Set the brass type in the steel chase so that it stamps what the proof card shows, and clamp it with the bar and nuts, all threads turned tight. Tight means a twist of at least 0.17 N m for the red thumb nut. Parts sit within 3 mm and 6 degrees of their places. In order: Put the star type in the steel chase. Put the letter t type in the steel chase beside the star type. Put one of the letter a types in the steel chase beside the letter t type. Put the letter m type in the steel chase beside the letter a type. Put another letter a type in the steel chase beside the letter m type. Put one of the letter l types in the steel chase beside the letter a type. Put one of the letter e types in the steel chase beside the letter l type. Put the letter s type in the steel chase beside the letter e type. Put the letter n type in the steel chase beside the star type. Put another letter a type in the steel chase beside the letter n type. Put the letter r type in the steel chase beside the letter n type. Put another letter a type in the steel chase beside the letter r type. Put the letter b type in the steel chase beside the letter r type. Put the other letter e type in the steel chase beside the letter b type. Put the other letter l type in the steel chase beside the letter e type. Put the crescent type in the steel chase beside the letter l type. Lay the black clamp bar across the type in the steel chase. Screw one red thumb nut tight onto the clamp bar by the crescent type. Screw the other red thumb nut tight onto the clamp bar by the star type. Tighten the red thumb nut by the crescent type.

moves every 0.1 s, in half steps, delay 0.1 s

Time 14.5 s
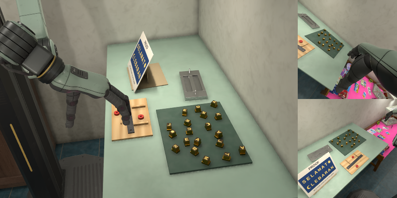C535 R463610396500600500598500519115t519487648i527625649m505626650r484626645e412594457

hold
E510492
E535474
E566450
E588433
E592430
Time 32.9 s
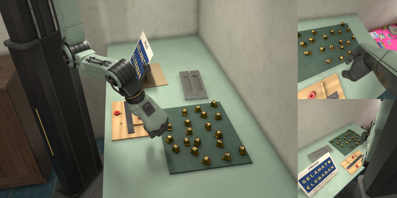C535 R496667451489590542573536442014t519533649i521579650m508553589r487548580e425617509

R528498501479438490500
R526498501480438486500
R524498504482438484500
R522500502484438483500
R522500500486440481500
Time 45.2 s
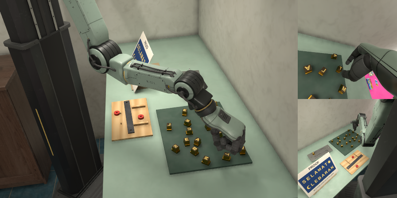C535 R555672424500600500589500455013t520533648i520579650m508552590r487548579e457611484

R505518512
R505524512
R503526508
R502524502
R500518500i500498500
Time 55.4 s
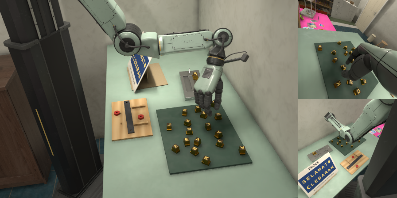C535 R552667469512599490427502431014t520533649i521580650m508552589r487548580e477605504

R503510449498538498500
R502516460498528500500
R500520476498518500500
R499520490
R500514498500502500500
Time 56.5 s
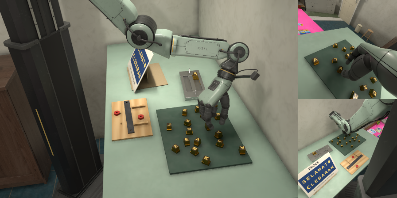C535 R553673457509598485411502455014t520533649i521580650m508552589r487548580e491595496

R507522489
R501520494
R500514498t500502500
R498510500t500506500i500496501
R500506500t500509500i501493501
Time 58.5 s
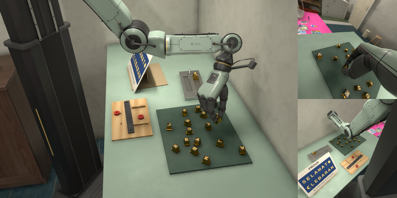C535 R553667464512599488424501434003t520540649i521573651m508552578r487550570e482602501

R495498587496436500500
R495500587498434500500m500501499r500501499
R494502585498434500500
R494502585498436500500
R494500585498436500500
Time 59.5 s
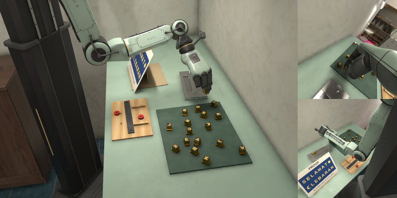C535 R550666511518598502537495407004t520540649i521573651m508554576r487551568e443616510

R496502585500434496500
R496500585502436496500
R496500583502436498500
R498500583502436498500
R500502576502442498500
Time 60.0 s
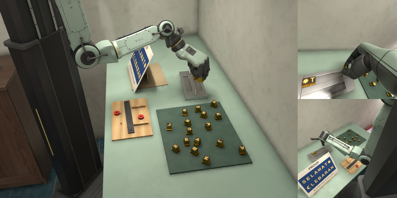C535 R548666535515598511584493447004t520540649i521573651m508554576r487551568e433617507

R499506566502448498500
R498512557502456498500
R498516544504466498500
R499520530504478498500
R501524514502488500500
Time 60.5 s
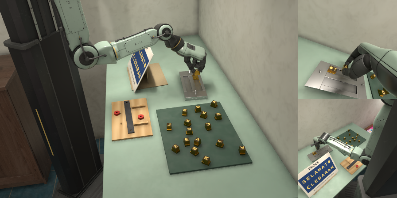C535 R547669553511598516599491490004t520540649i521573651m508554576r487551568e432617507

R500520504
hold
hold
hold
hold
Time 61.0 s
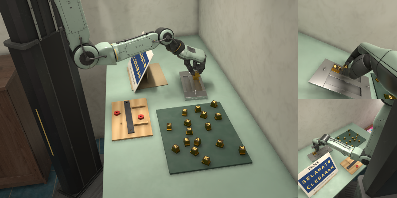C535 R547672555510598517599491495004t520540649i521573651m508554576r487551568e432617507

R500500500
R500504500
R500508500
R500510500
R500510502
R500510502
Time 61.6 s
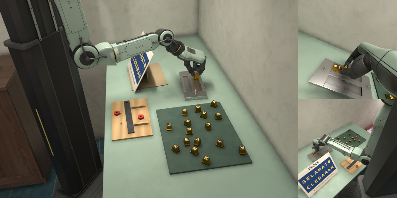C535 R547674555510598518599491495004t520540649i521573651m508554576r487551568e432617507

R500510500
R500510500
R500508500
R498508500500500502500t502510497i501489496
R496508500501500506500
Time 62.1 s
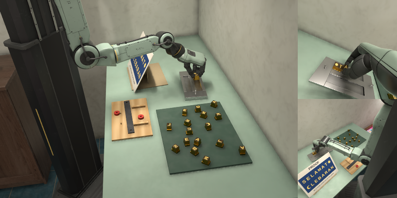C535 R547677555510598518599491495004t520540649i521573651m508554576r487551568e433617507

R500506502501500510500
R506506501501500512500
R506508501499500512500
R504506504499500508500
hold
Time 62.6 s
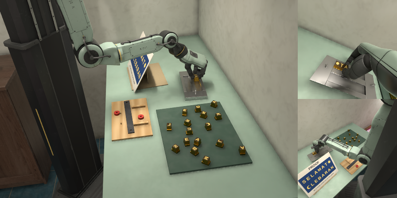C535 R547679556501598518600500495005t520540649i521573650m508554576r487551568e437617509

hold
R500500502t502507498i501493498
Rt500502500i500498500
Rt500499500i500501500
hold
Rt501499500
Ri500501500
Rt500497500i499503500
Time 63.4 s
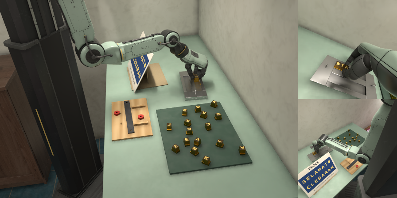C535 R547679556500598517600501495008t519537649i521574650m508554576r487551568e438617509

Rt500495500i499505500m500500502r500499504
Rm500500505r500499506
Rm500499505r500499506
Rm500499509r500499506
Rm500500505r500499506
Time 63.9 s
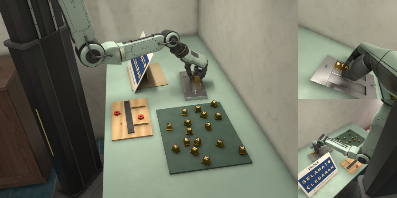C535 R547679556500598517600501495015t519533649i520580650m508553581r487550574e438617509

R500496500m499501505r500499505
R500484500m499500503r500499503
R499468494t500501500m500500503
R498456478500502500500m500500502
R494452456498506500500m500500502
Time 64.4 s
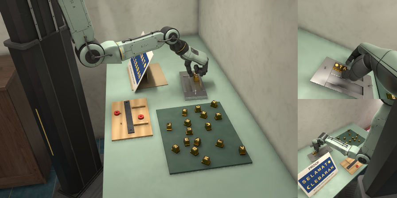C535 R547674555500598517600501494014t519533649i520580650m508553588r487548580e437617509

R491460427498510502500
R490474401496512502500
R489488389494514501500
R489494387494514501500
R488498385494514501500
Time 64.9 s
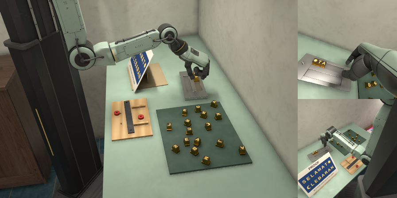C535 R545666531502599515599501484014t519533649i520580650m508553589r487548580e430617506

R488500385494516501500
R488502385494516501500
R488502385494514501500
R488502385494514503500
R488500383494516503500
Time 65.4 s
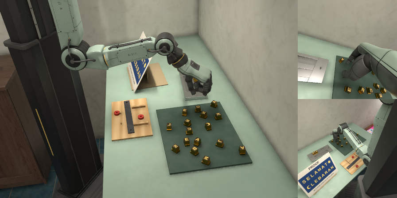C535 R543666499503599511596501471014t519533649i520580650m508553589r487548580e425617505

R490500382494516501500
R490502382492516501500
R490502384492516503500
R490500384494516503500
R490500384494514503500
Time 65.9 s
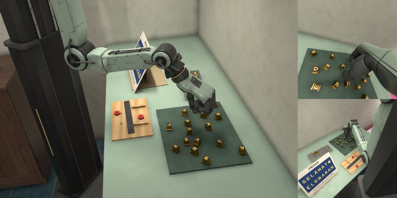C535 R540667466503600507590501457014t519533649i520580650m508553589r487548580e430617505

R488500385494514503500
R488500385494516503500
R491502390494514503500
R492504402494512503500
R494506416494512503500
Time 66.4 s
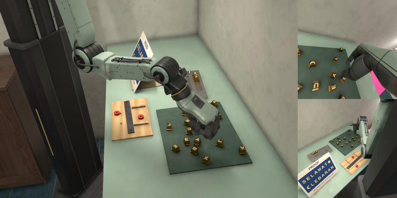C535 R538667435501600503584501446014t519533649i520580650m508553589r487548580e439616498

R495510432494510503500
R495516448496506500500
R497520470496504500500
R501520488
R502512496
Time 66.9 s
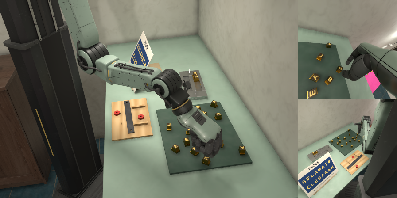C535 R536671421500600501580500440014t519533649i520580650m508553589r487548580e444615491

hold
hold
R500500502
R505508506
R507516509
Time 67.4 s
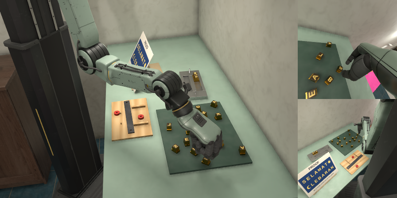C535 R537672421500600500580500440014t519533649i520580650m508553589r487548580e444615491

R507524509
R505528508
R502522502
R500516500t500502500i500497500
R500512500t500506500i501494500
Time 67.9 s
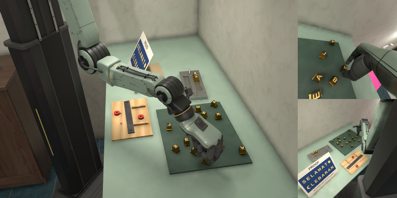C535 R538678423500600500580500440014t519534649i520580650m508553589r487548580e445615492

R500508500i501494500
Rt500505500i501494500
Rt500500499i500494500
R500500500t500503499i500496499
Rt501508498i501494498m500500497r500500498
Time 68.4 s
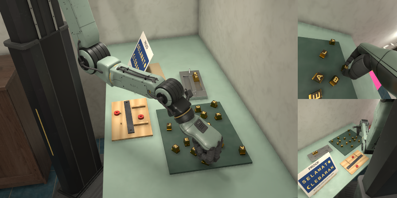C535 R538680423500600500580500440006t519537649i521572651m508553590r487548580e445615492

Rt501513497i501491497m500500496r500500496
hold
R500496500t501512497i502490497m500500496r500500496
R500484500m500500496r500500497
R500468502m500500496r500500497
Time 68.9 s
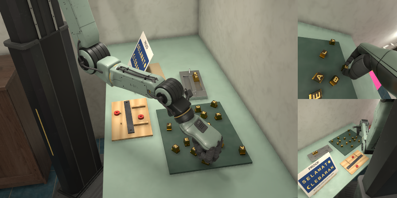C535 R538679423500600500580500440004t519539649i521572651m508553584r487548575e445615492

R502452518500498500500m500500496r500501497
R504444540500494498500
R506456576500490498500m500500497r500501497
R509476606500486498500m500500497r500501497
R512490619500484498500
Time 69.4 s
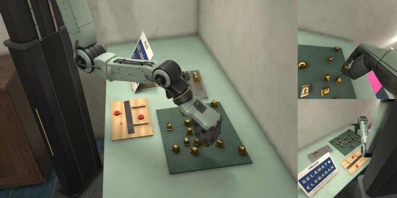C535 R539667435502600499583498445004t519539649i522572651m508553579r487550570e441616496

R512498621500484498500m500501497r500501498
R510500622500484498500
R510500622502484498500
R510500622502482498500
R510502624502482498500
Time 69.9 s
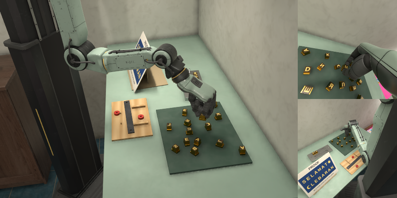C535 R541666468504600498591496458005t519539649i522572651m508554576r487551568e429617505

R510502624502484498500
R512500623502484496500
R512500621502482496500
R512500621502482498500
R512502621502484498500
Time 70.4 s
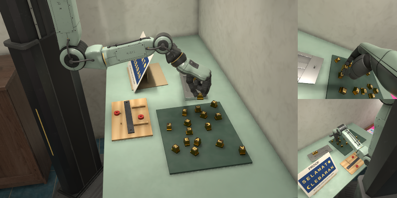C535 R544666502507600498596493473005t519539649i522572651m508554576r487551568e424617505

R512500623502484496500
R510500622502482496500
R510502618502482498500
R511504607502486498500
R509506594502488498500
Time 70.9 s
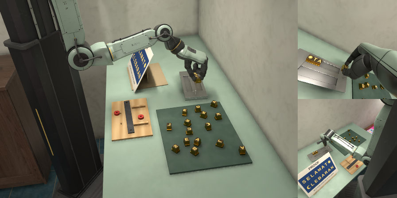C535 R546666535510600499599490487005t519539649i522572651m508554576r487551568e428617505

R508512576502488500500
R506518558502490500500t502511497r500501499
R503524534
R499524514
R498514504
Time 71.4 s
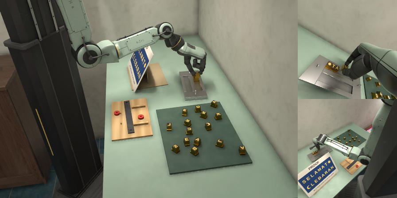C535 R547671551510599500599490494005t520539649i522572651m508554576r487552567e434617508

hold
hold
hold
R500504498
R500506498
R500508498
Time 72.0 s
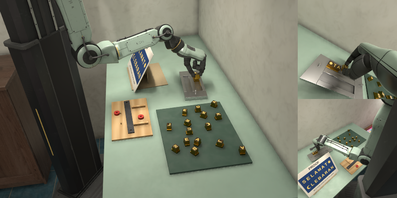C535 R547673551511599500599490494005t520539649i522572651m508554576r487552567e434617508

R500510500
R500512502
R500510502
R500508500
R498508500
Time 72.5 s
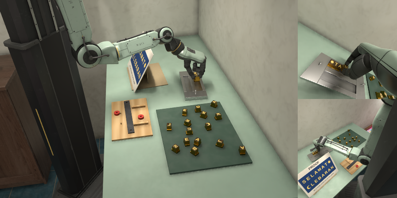C535 R547676551510599500599490495005t520539649i522572651m508554576r487552567e434617508

R498508500500500502500
R498508500500500504500
R502508500501500508500
R504506502501500512500
R504508504499500512500
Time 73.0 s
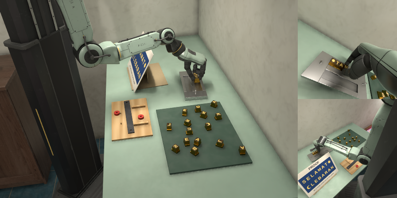C535 R547678551506600500600494494005t520540649i522573651m508554576r487552567e436617509

R505506506499500510500
R502502504
hold
hold
Rt502508498i501491497
Rt501503499i500497499
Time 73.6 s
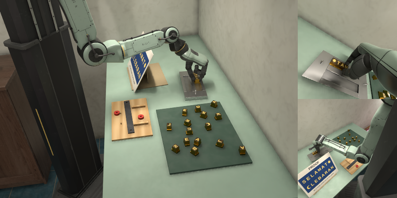C535 R547679552500600500600500494005t519540649i521573651m508554576r487552567e440616511

Rt500499500i500501500
hold
R500500500t500499500i500501500
Rt500499500
Rt501497500i500503500
Rt500494500i499506500m500498503r500498504
Rt500495500i499505500m500499505r500497507
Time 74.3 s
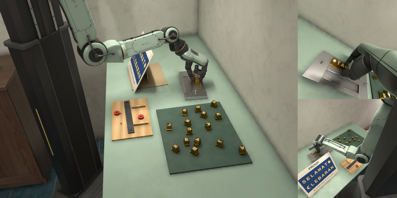C535 R547679552500600500600500495010t519536649i521576651m508554576r487552567e440616511

Rt500498500i499502499m500499509r500498509
Rm500500508r500499507
Rr500500505
R500498500m500500503r500500503
R500486500m500500503r500500502
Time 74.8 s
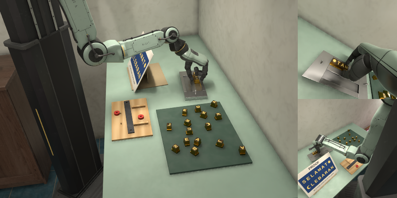C535 R547679552500600500600500494014t519533649i520580650m508552586r487549578e440616511

R500470496
R496456480500494500500m500500503
R494452460500490500500
R491460429500484500500
R488474405500476500500
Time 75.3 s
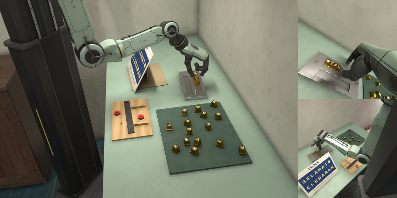C535 R547669545501600500600499500014t519533649i520580650m508552590r487549579e437617509

R488486397500474500500
R488492399500476500500
R488498401500478500500
R488500401498478500500
R488500401498476500500
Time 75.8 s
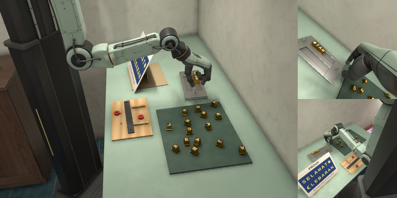C535 R544666517501600501597499523014t519533649i520580650m508552590r487549579e429617505

R488500399498474500500
R487500395498474502500
R487502391498474502500
R487502389498474500500
R485502387498474502500
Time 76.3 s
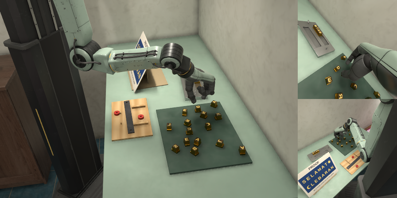C535 R541666488501600501589498547014t519533649i520580650m508552590r487549579e435617503

R485500387498472502500
R487500389498472502500
R487502395498474502500
R489504409498478502500
R490506421498482502500
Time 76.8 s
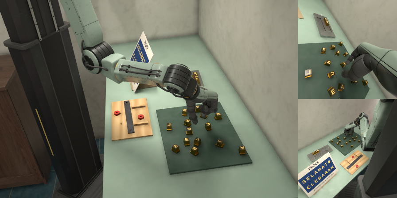C535 R537667458502600501574498567014t519533649i520580650m508552590r487549579e449614489

R492512437498484502500
R495516454498488502500
R497520474498494502500
R499520490
R500510498
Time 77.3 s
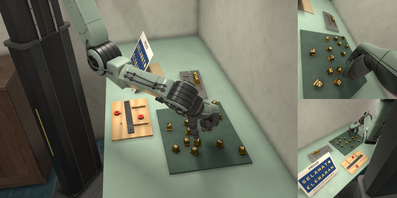C535 R536671445500600501566499575014t519533649i520580650m508552590r487549579e457609477

hold
hold
hold
R496510504
R491518509
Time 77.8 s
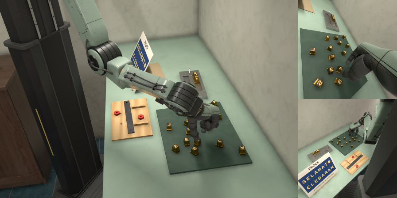C535 R536672445500600500566499575014t519533649i520580650m508552590r487549579e458609477

R491524509
R494526505
R498524502
R500518500t500502500
R500510500t500505500i500496500
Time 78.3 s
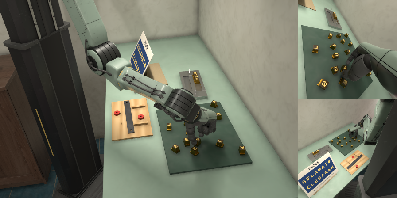C535 R534678446500600501566499575014t519533649i520580650m508552590r487549579e456610478

R500506500t500509500i501493500
Rt500505500i501490500
Rt500499500i500496500
R500500500t500502499i500499499
Rt501507498i501497498m500500498r500500499
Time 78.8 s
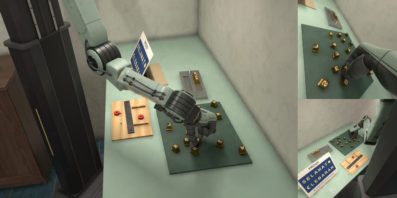C535 R534680446500600500566499575007t519537649i521573650m508552590r487549579e457610478

Rt501512497i501493498m500499496r500500496
Rt501511497i501492498
R500496500i501491498m500500496r500500496
R500484500m500500496r500500497
R500468504m500500496r500500497
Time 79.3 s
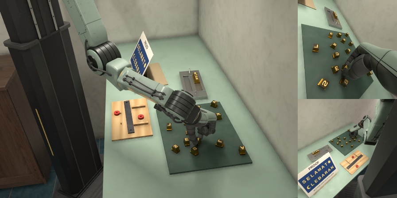C535 R534679446500600500566500575003t520541648i521574650m508552585r487549575e456610478

R502452518500504500500m500500496r500501497
R506446540502510500500
R511458573502518498500m500500496r500501497
R514476603502526498500
R516488619504530498500m500500497r500501497
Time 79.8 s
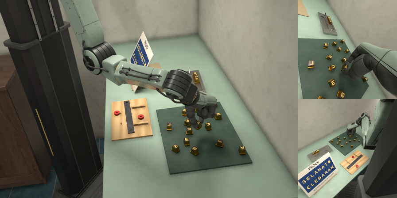C535 R536667458501600501574499568003t520541648i521574650m508552579r487550570e451613486

R518496621504532498500
R518500619504532496500m500501498r500501498
R516500617504530496500
R515500611504528496500
R515500605502528496500
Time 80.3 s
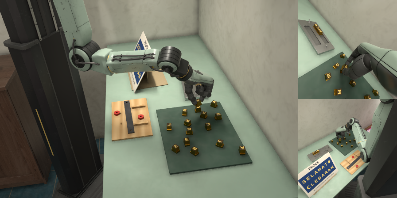C535 R540666491503600502590496543004t520541648i521574650m508553576r487551567e435617502

R514500599501526494500
R514500595503524494500
R513500593504524496500
R513500593502524496500
R513502593502524496500
